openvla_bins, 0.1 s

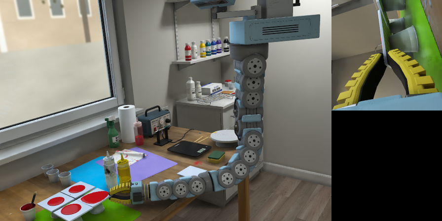R -230 349 1300, -99 7 -8, 5 97 26, 3. Base. Camera 716, -8 -96 -26

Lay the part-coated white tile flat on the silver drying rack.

129 122 127 127 127 134 0 128 128 128
